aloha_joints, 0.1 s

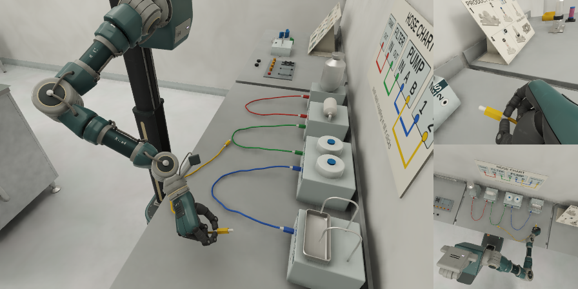R joints -39 58 11 98 -8 -32 145, 420 -541 82, 71 15 -69, 20 -98 0, 0, tips 18 37 106, 19 54 108, 6 45 62, -11 43 55, -22 42 51. Torso joints 853. Base. Camera 544 -885 687, -25 73 -64, 95 32 -2
[-0.676, 1.018, 0.189, 1.715, -0.145, -0.566, 2.528, 0.00, 0.018, 0.037, 0.106, 0.019, 0.054, 0.108, 0.006, 0.045, 0.062, -0.011, 0.043, 0.055, -0.022, 0.042, 0.051, 0.853, 0.000, 0.000, 0.000]

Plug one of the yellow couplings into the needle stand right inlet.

[-0.503, 0.963, 0.115, 1.547, -0.183, -0.568, 2.564, 0.00, 0.019, 0.045, 0.102, 0.020, 0.046, 0.103, 0.006, 0.045, 0.063, -0.011, 0.043, 0.056, -0.022, 0.042, 0.051, 0.853, 0.000, 0.000, 0.000]
